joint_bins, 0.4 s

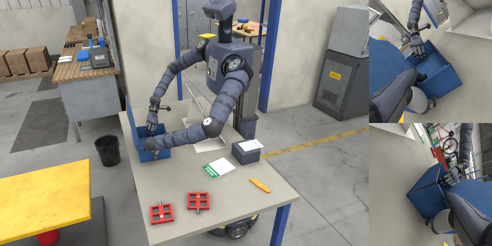R joints 43 46 -80 94 84 -19 -67, 496 -102 841, 44 14 -89, 0 99 16, 5, tips 17 38 123, 20 58 125, 4 58 124, -13 59 121, -28 61 109. L joints 54 39 -80 70 119 -54 -87, 513 144 846, -1 -16 -99, 6 99 -16, 22, tips 15 -31 123, 22 -68 125, 4 -68 125, -12 -69 121, -28 -67 109. Torso joints 800. Base. Camera 634 1272 1720, -22 -83 -51, -96 28 -5

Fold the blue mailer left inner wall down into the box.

128 128 128 128 128 128 128 1 128 128 128 128 128 128 128 128 128 128 128 128 128 128 128 125 129 132 126 133 126 122 7 128 125 126 128 131 127 128 130 127 128 128 128 128 128 128 128 128 128 128
